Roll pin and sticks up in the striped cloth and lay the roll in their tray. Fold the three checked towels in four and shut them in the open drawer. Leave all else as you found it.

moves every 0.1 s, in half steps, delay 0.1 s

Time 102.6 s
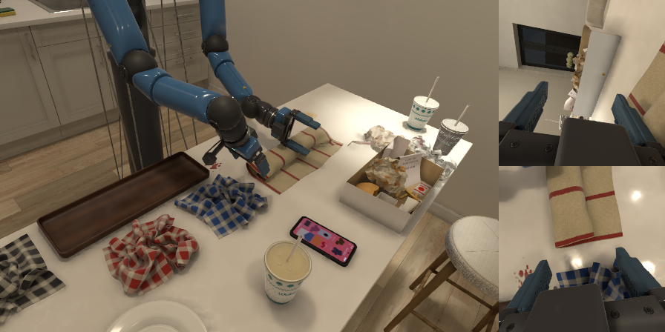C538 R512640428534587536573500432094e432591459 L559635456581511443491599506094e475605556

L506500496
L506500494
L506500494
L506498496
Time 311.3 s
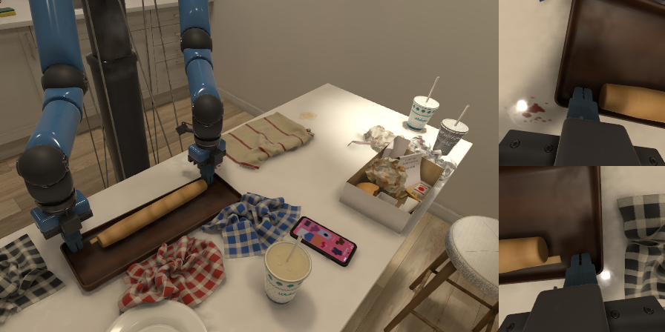C538 R413657364500600500431500427002e390597441 L480657427500600500432500427001e464588505

R487500513 L479502517
R487500513 L479500517
R485500513 L481500517
R485498513 L481500517
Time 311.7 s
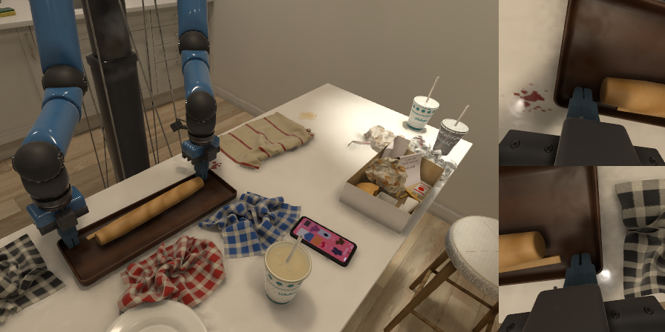C538 R411657367500600500432500427002e389599444 L476657430500600500432500427001e461591509

R485498511 L479500517
R485500513 L481498515
R487500513 L483498515
R487500511 L483500515
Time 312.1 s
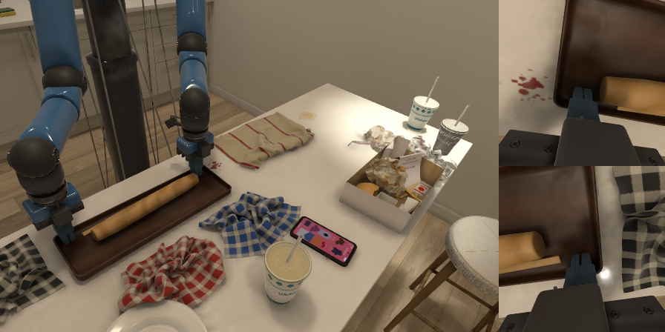C538 R407657369500600500432500427002e387600447 L472657434500600500432500427001e459594513

R487500511 L481500515
R485500513 L481500515
R485500513 L483500515
R487498511 L485500515
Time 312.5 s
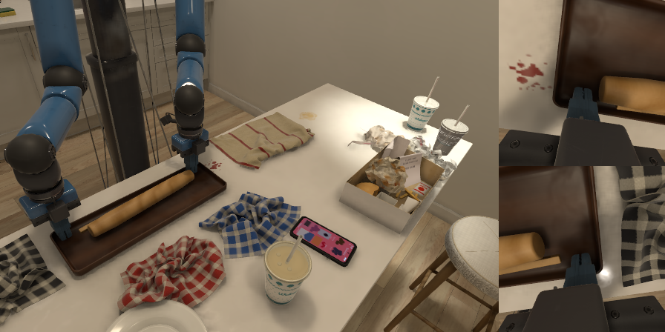C538 R404657372500600500431500427002e386601450 L468657437500600500432500427001e458596517

R487498511 L483500515
R487500513 L483500515
R487500513 L485500515
R487500511 L485498513
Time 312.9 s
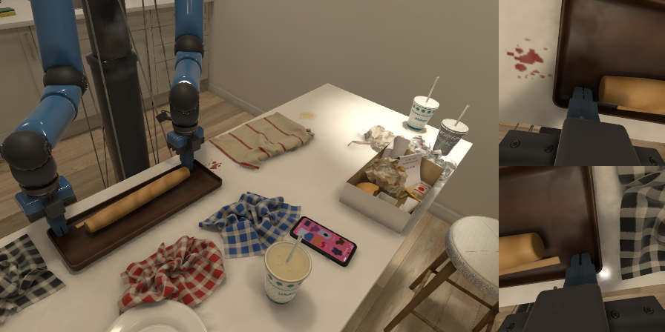C538 R401657374500600500432500427002e385602453 L464657440500600500432500427001e456597520

R487498511 L485498513
R487498511 L485500513
R487500511 L485500513
R487500511 L485500513
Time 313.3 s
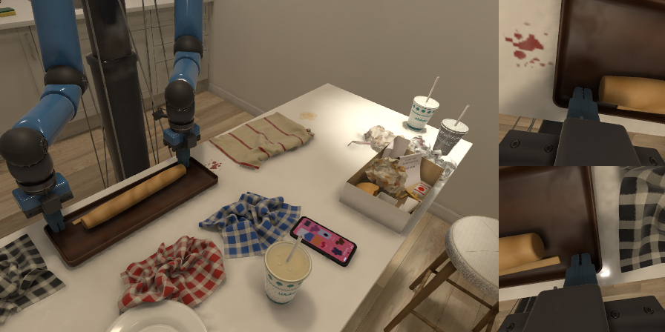C538 R399657376500600500432500427002e384603455 L461657443500600500432500427001e455599523

R487500511 L485500513
R487500511 L487500513
R487500511 L487500511
R490500509 L488500509
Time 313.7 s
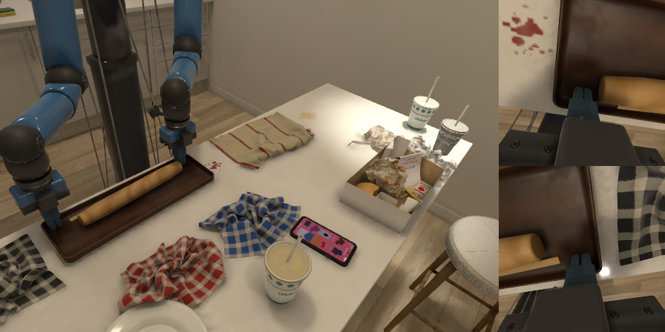C538 R396657379500600500432500427002e383603458 L458657445500600500432500427001e454600526

R492500506 L492500506
R496500504 L496498504
hold
hold
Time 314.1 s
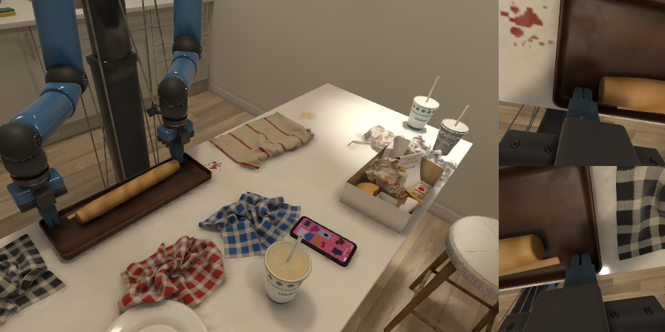C538 R394657380500600500432500427002e383603459 L457657446500600500432500427001e454600526

hold
R500484500 L500488500
R502466500500500500532 L502472498
R506454498 L506458496
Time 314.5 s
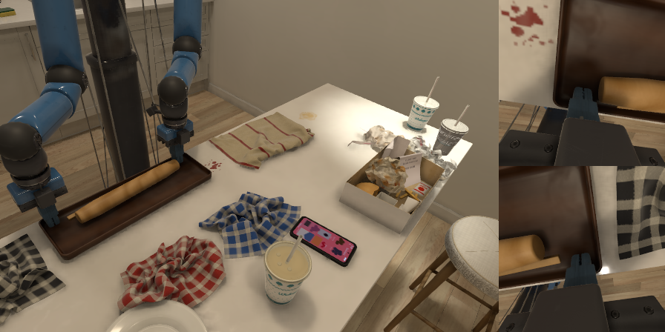C538 R395655380500600500432500427002e383603458 L457655446500600500432500427001e454600526

R510450497 L508454498500500500533
R520456503 L514458501
R531466512500500498500 L520464505
R543472526 L533468516498500498500
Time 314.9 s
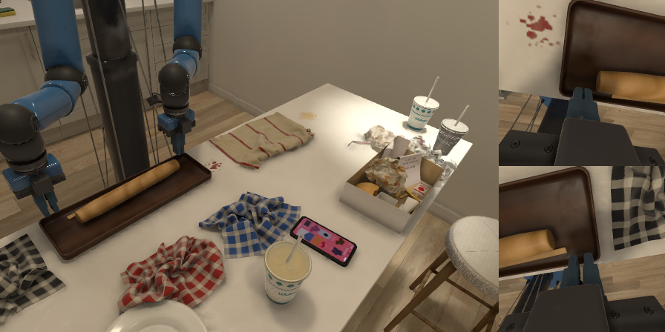C538 R398645380500600500432500427023e384603457 L459646446500600500432500427015e455600525

R556476537498500498500 L546472528
R567478546498500498500 L554474539498500498500
R573480554 L561476547
R577482560498500498500 L565480553500500496500
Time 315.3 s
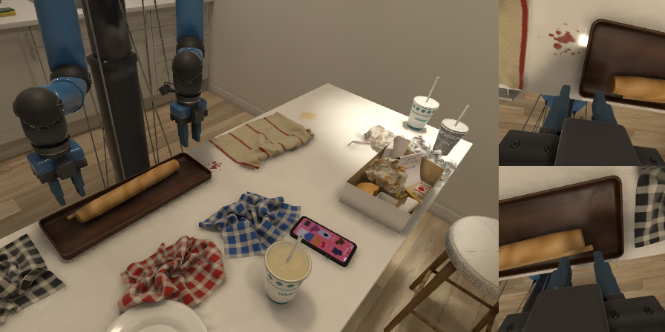C538 R411640388501600498431500427034e385604463 L470640453501600498432499427034e457602532

R580484566498500496500 L567484552500500496500
R580488566 L563488553
R576492566 L557492553498500498500
R570494564500500498500 L551494551
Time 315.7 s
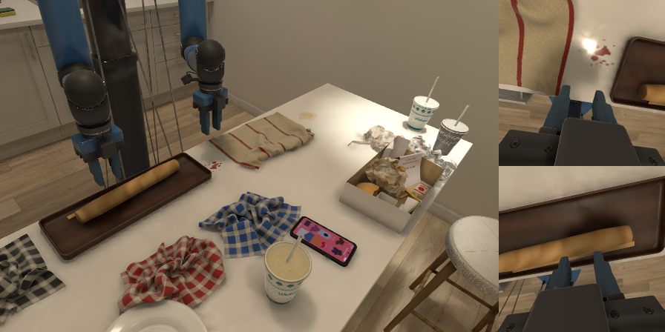C538 R428637403502600497431499427034e386605469 L484636465503600497432499427034e459604540

R564494563500500496500 L547496550
R559496561 L545498550
R557498559 L545498550
R555498559 L547498550
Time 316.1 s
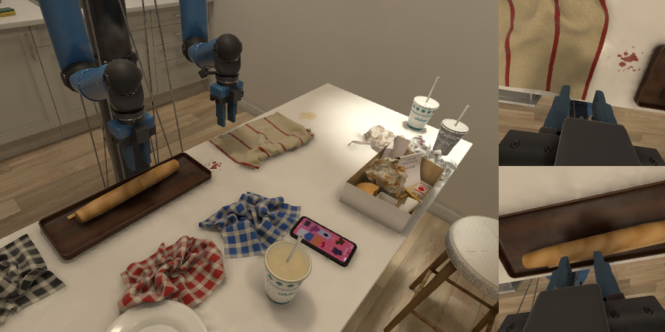C538 R442636417504600496431500427034e387605472 L494636476503600496432499427034e459605546

R555498559 L547498548
R555498559 L545500550
R555498561 L545498552
R554498563 L545498552
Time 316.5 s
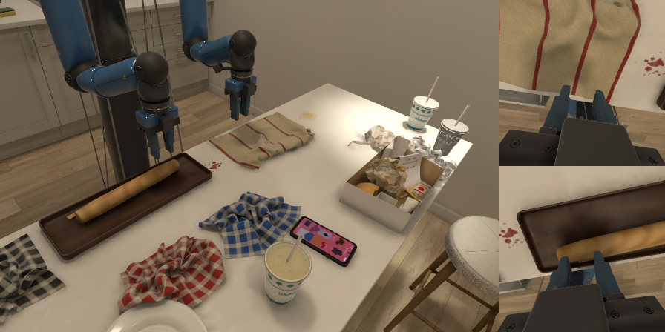C538 R454635430504600496431500427034e390605472 L504635487503600496432499427034e459605550

R552498563 L545498552
R552498563 L545498552
R554498563 L545498552
R552498563 L545500554502500498500
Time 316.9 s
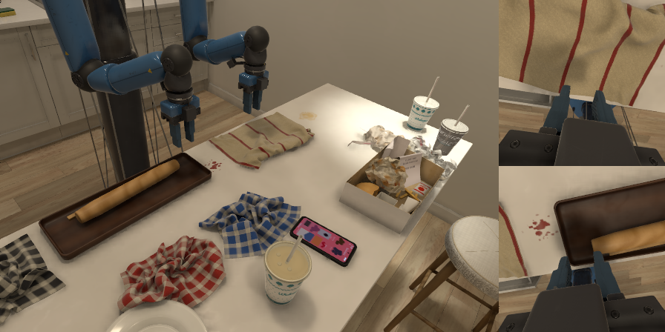C538 R466635444504600496431500427034e395604473 L514635498503600496432499427034e459605552

R550498565 L545500556
R550498567 L545498556
R550498567 L543498556
R548498569 L543500556
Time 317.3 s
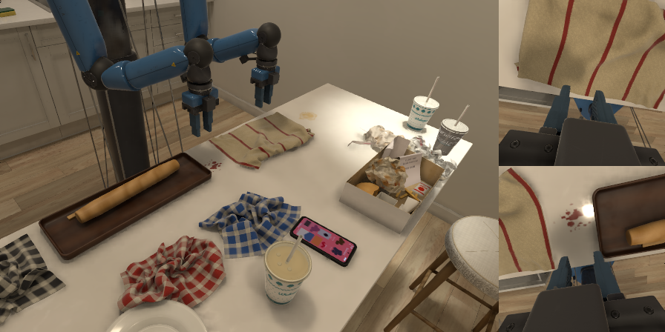C538 R477635459504600496431500427034e402603475 L524635510504600496432500427034e460605553

R546498568 L541500556
R537500556 L533500546
R524500539 L522500533
R511498519 L511498515
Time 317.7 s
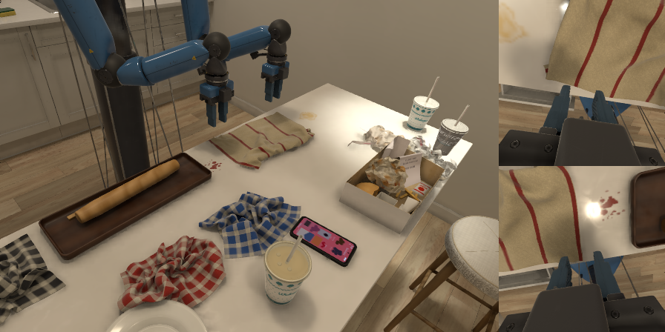C538 R486635472504600496431500427034e408601477 L532635521504600496432500427034e462605554

R502498506
R498500500
hold
hold
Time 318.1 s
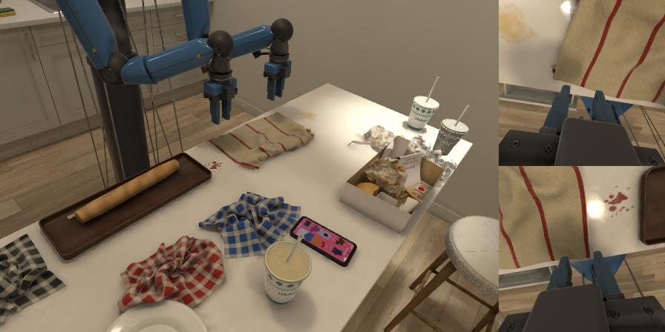C538 R487635474504600496431500427034e409601478 L533635523504600496432500427034e462605554

hold
R498512508500500502503 L498512506500500502503
R495526516 L496524508
R489538523502500502500 L495536512502500502500
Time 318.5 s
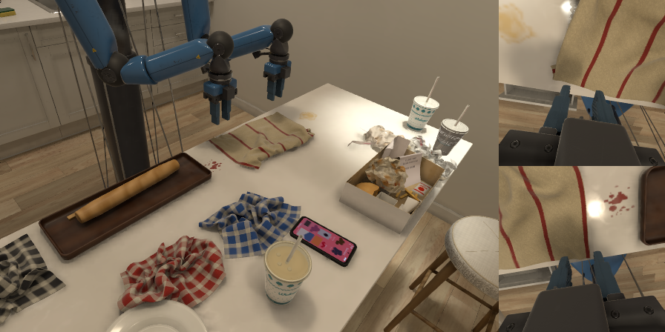C538 R487637475503600497431500427035e408601478 L533637523503600497432500427034e461605554

R487544525504500502495 L493544514504500502500
R487548525504500504500 L493548512504500504495
R489546521504498504500 L495544510502500504500
R491544515 L494542508502500502500
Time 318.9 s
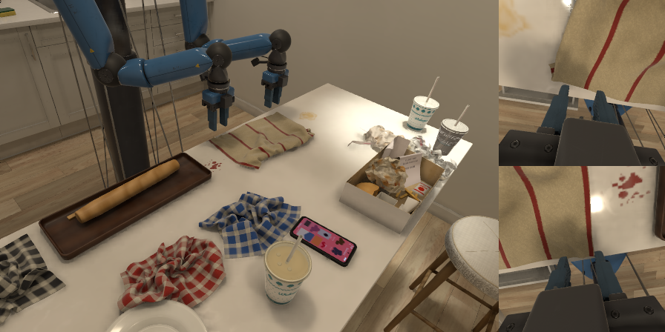C538 R484646480501600499432500427032e405602479 L532646526501600499432500427037e459605555

R492540508 L494540504502500500505
R494536506 L496538502
R496534504 L498534502500500500500
R496528502 L498526502
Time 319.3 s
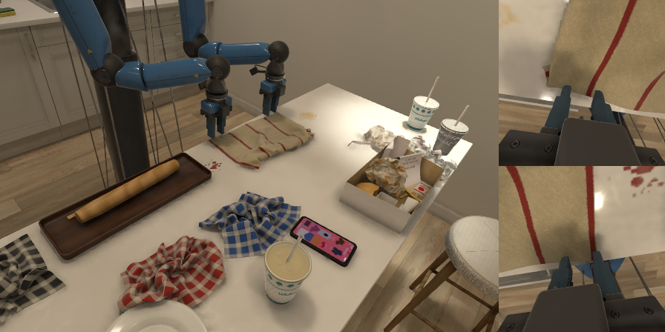C538 R483655482500600500432500427032e403603479 L531655527500600500432500427032e457605556

R498518502 L498518502
L500508500
L500502500
hold
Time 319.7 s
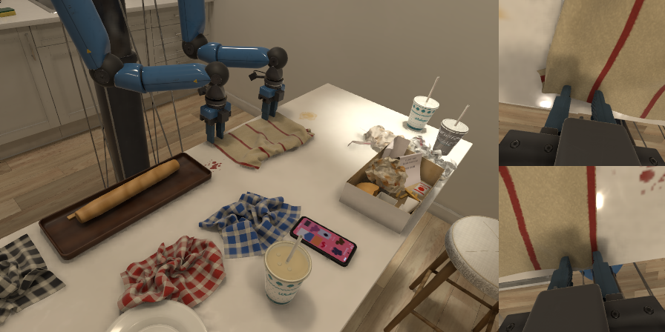C538 R483659482501600500432500427032e402603479 L531659527500600500432500427032e456606556

hold
R500502500
L500500500
R500502500 L500502500
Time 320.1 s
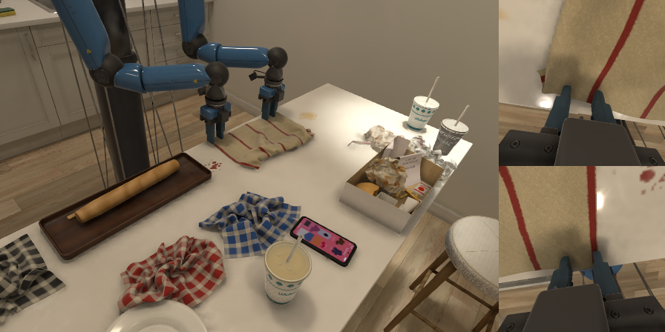C538 R482659482501600500432500427032e402603479 L531659527500600500432500427032e456606556

hold
R498502500
R498502500
R500502500500500500494 L500500500500500500494
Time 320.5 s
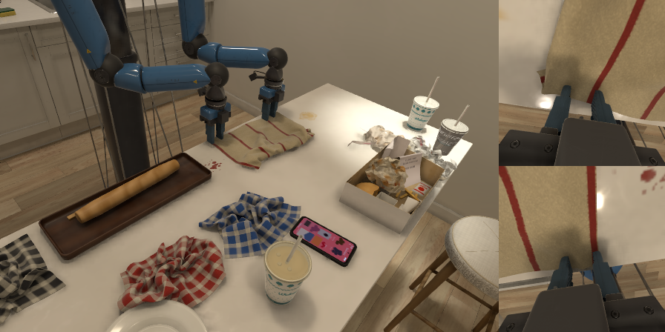C538 R482659482501600500432500427032e402603479 L531659527500600500432500427032e456606556

R500504500
L500502500
hold
hold
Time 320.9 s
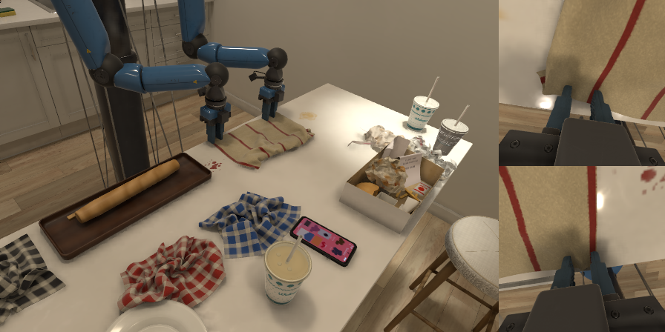C538 R482659482501600500432500427026e402603479 L531659527500600500432500427026e456605556

R500504500
R500504500500500502495 L500500500500500500495
hold
R500506502 L500502498
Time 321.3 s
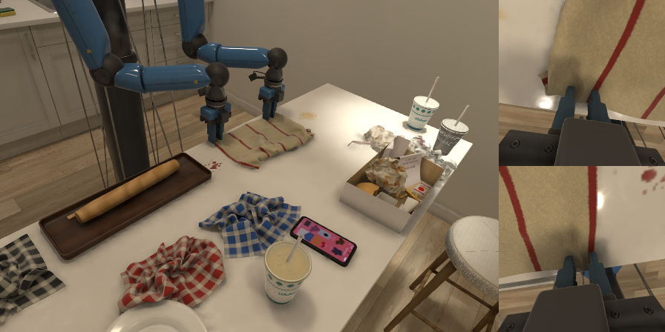C538 R483660482500600500432500427021e403603479 L531659527500600500432500427021e456606556

hold
R500504500500500500496 L498502500500500500496
hold
R500504500 L500502498
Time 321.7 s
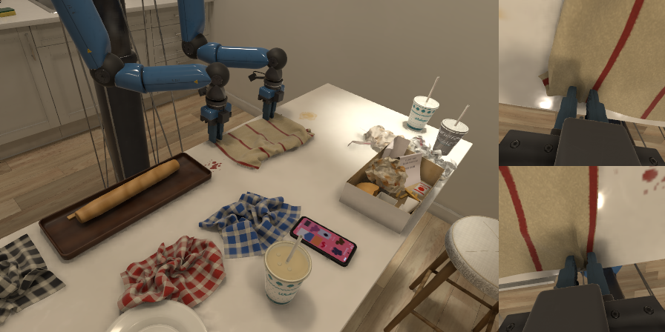C538 R483659482500600500432500427017e403603479 L530659527500600500432500427017e456606556

hold
R500506500500500500495 L500502500500500500495
R500504502 L500502500
hold
L500502500
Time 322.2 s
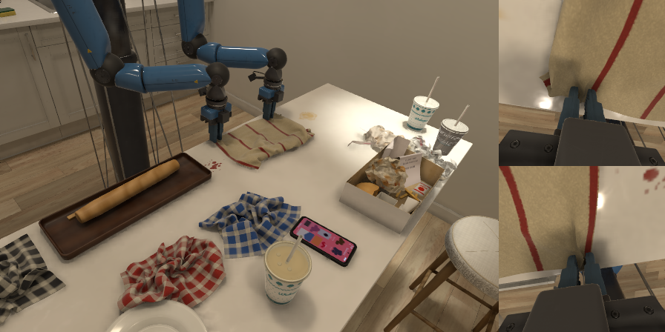C538 R483660483500600500432500427013e403603479 L530659527500600500432500427012e456606556

R500506500500500500496 L500502500500500500497
L498504498500500500497
R500506500
R500504500 L500502500
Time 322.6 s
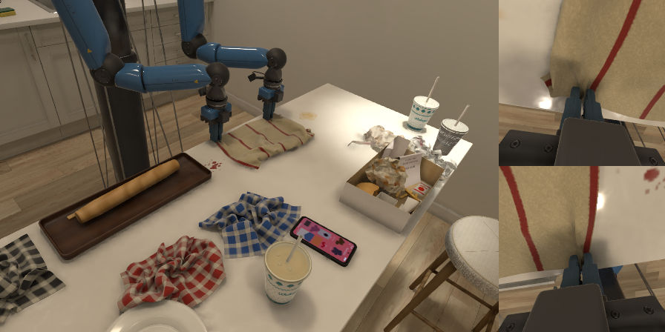C538 R483660483501600500432500427008e403603479 L530659526500600500432500427009e456606556

R500504502500500502497 L500502500500500502497
R500506502 L500504498
R500506500500500500505 L500504498500500500504
R500504500 L500502500
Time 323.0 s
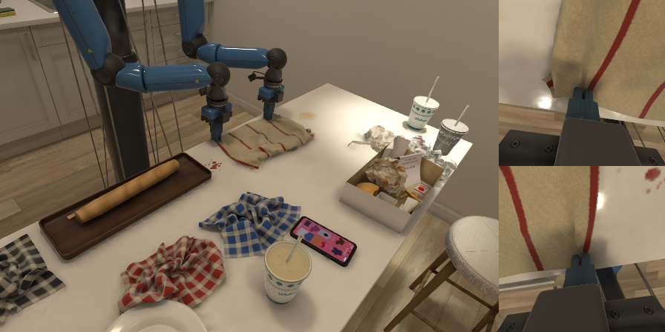C538 R483660483500600500432500427003e403602479 L530659526500600500432500427003e456605556

R500504500500500500495 L500502500500500500495
hold
R500504502 L500504498
hold
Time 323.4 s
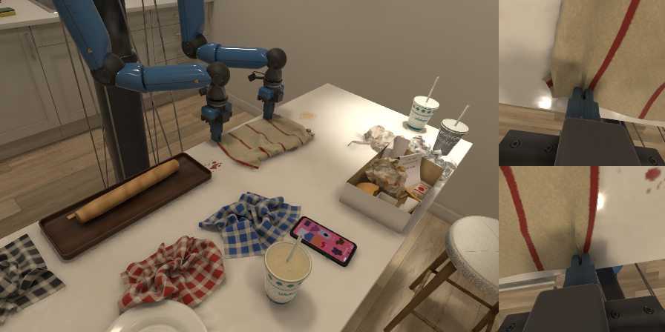C538 R483659483501600500432500427002e403602480 L530659526500600500432500427002e456606556

R500504500
L500502500
hold
R502506500 L498502498
hold
R500504500 L500504498
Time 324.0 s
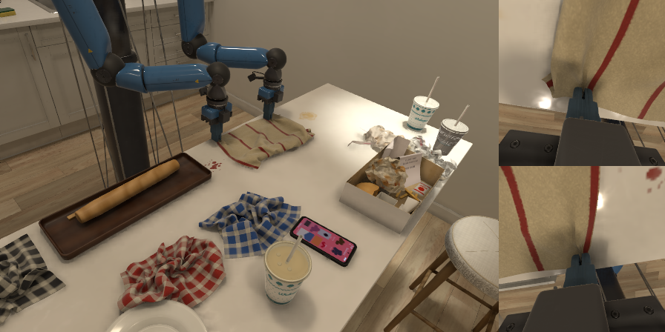C538 R483660483500600500432500427002e404602480 L529659526500600500432500427002e456606556

hold
hold
R502494500 L502494498
R502482498 L502482496
R504468494 L504468494
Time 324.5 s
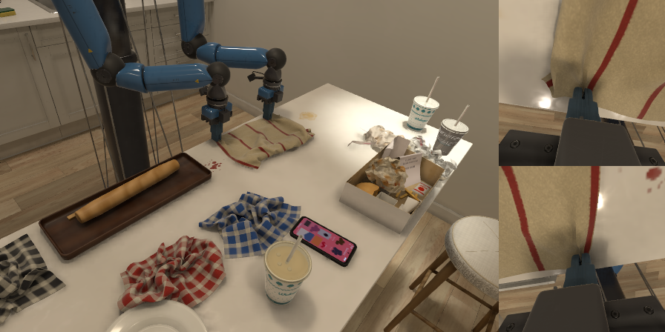C538 R484658483500600500432500427002e404602480 L529658526500600500432500427002e456606556

R506456492 L506456492
R509450489498500498500 L507450490498500498500
R511448485496500496500 L509448489496500496500
R517446481494500494500 L509446487494500494500
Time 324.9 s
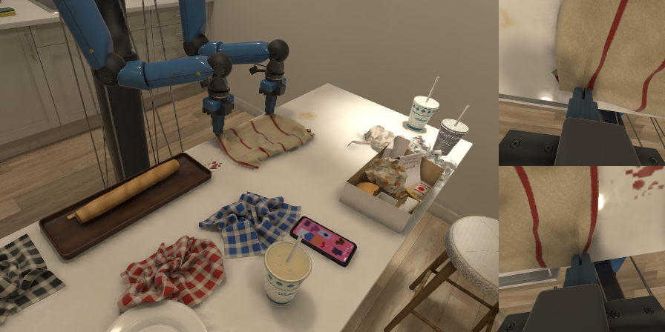C538 R485649481502600499432500427002e406602479 L531649524501600499432500427002e458605555

R523444477494500492500 L511444485494500492500
R525444475494500492500 L513444485494500492500
R525446473492500492500 L513446485492500492500
R523450473492500492500 L515448483492500492500
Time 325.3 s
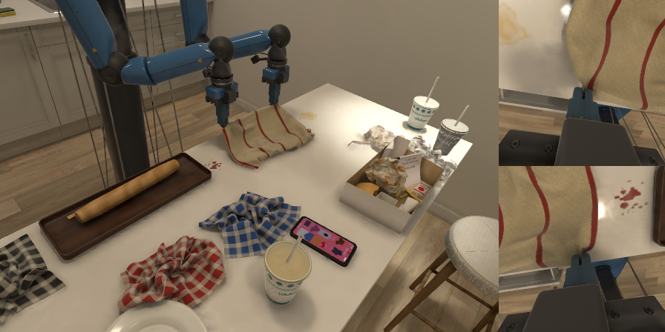C538 R490636476507600494432501427002e410600479 L533636521507600494432500427002e461605554

R523452475492500492500 L517452481491500490500
R523454475491502490500 L519454479491500490500
R523456475491500490500 L523456477491500490500
R525458475491500490500 L525458473491500490500
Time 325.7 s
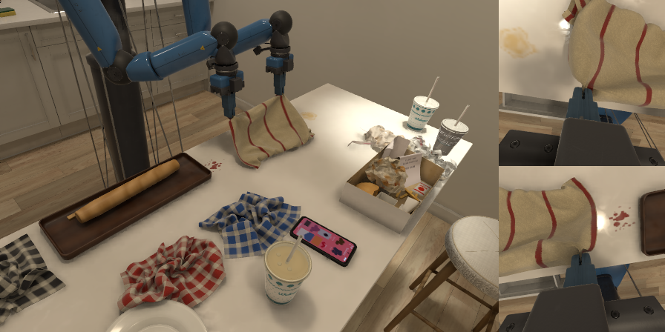C538 R495626470514598488431500427002e414599478 L537626516514598487432500427002e465605552

R523462477492500492500 L525462473492500492500
R519468481492500492500 L521470479494500494500
R513478485494500494500 L515478485496500494500
R506490494 L508488492
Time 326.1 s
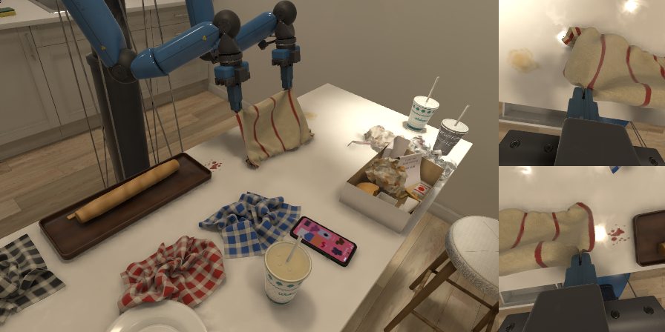C538 R500618465520596482432500427002e417598478 L542618511519597482432500427002e470604550

L502496498498500498500
hold
hold
hold
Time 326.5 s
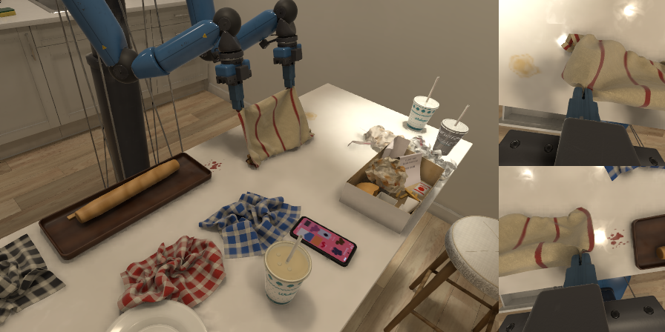C538 R500618465520596481432500427002e417597478 L543618510520596481432500427002e470604550

hold
hold
R500498500
hold
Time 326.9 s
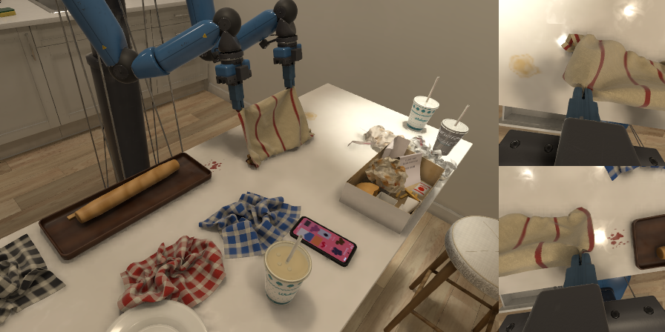C538 R500618465520596481432500427002e417597478 L543618510520596481432500427002e470604550

hold
hold
hold
R504488496496500496500 L504488496498500496500
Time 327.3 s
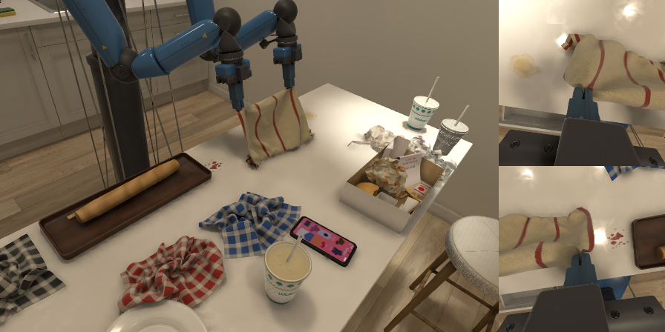C538 R500618465520596481432500427002e417597478 L543618510520596481432500427002e470604550

R508474492494500492500 L507472490494500492500
R509460489489500489500 L509460487487500489500
R509450489485500485500 L509452489485500487500
R506452494485500483500 L506452494485500485500
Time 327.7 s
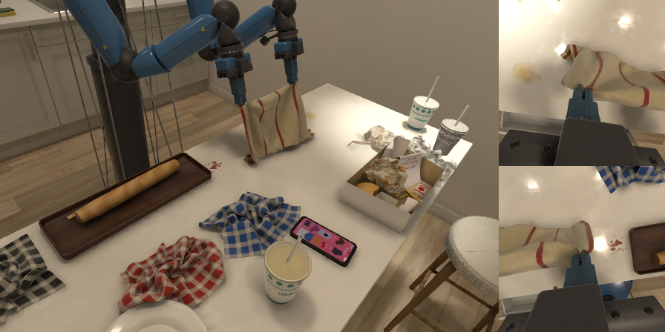C538 R502609463528592474432500427002e418597478 L545610508528592474432500427002e471603550

R500458498485500485500 L500456498485500485500
R490460509487500487500 L489460511487500487500
R479462517489502489500 L479464519489500489500
R475470523489502491500 L475470523491500490500
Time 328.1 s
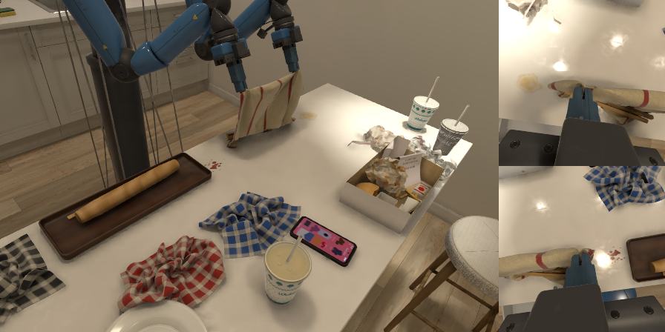C538 R500601464537586465432500427002e415598481 L543601510537586465432500427002e467604552

R477478521491500490500 L477476521491500490500
R487492513 L487492513
R498508502500500502500 L498508502500500502500
R508526492504500506500 L510526491506500506500
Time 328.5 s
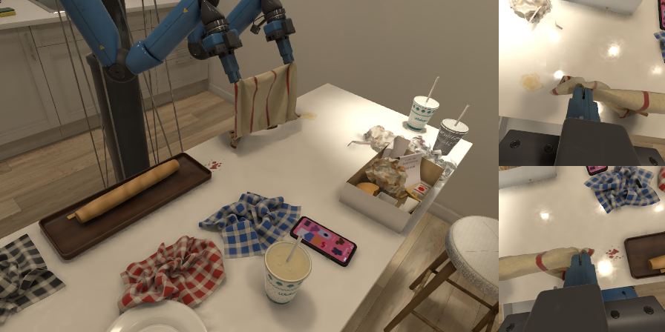C538 R497599467540583462432500427002e412600482 L540599513540583462432500427002e462605554

R515538485508500508500 L515540485508500508500
R519542483508500508500 L517542483509500510500
R519542481508500508500 L519540483508500508500
R523540479510498505500 L523540479506500508500
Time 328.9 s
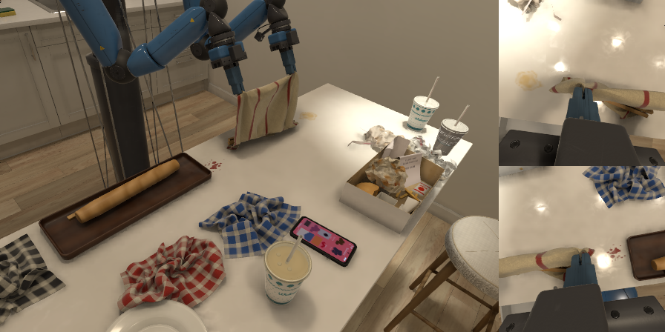C538 R501608464535588467432500427002e413599480 L544608509535588468432500427002e465605553

R527540475510498503500 L527540475506500506500
R532540470508498504500 L530540470506500506500
R536540466508498504500 L534542466506500506500
R538542464510498503500 L538542464506500506500
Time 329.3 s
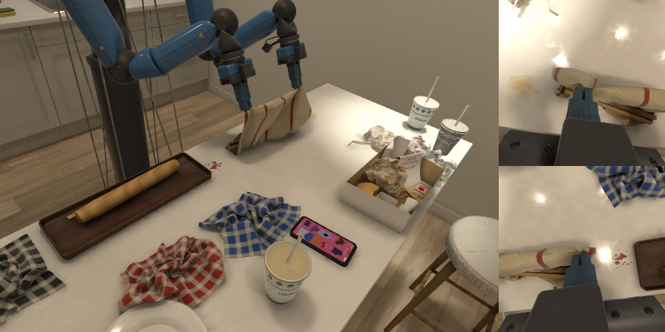C538 R508617457532591474432503426002e417597476 L551617503530591472431500427002e471603549

R538544464510498503500 L540542462504500508500
R536542464508498504500 L538542464504500508500
R536540466508498502500 L536542466506500506500
R536540468506498500500 L534542468
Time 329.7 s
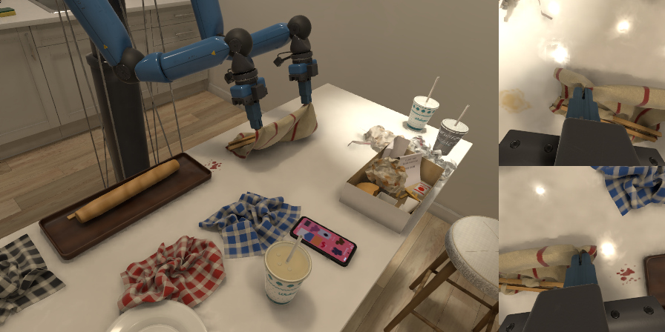C538 R517627449530594481433506426002e423594472 L559627495525594477431500427002e479601544

R536542466504498498500 L534542466
R536542466504498496500 L536542466
R534542466504496494500 L536542466
R536542466504496494500 L534542468
